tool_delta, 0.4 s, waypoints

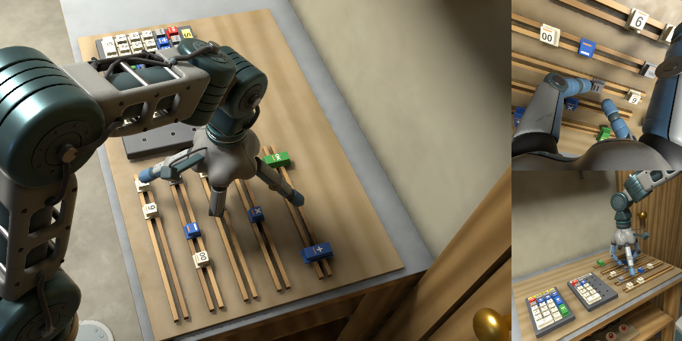R 24 806 518, 0 100 0, 12 0 99, 30, tips 0 -25 158, 124 0 138, 0 24 157, -124 0 138. Camera 865, 8 82 57, 100 -10 0

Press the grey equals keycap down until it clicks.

R500500500500500589501t500500500i501500500r500500500
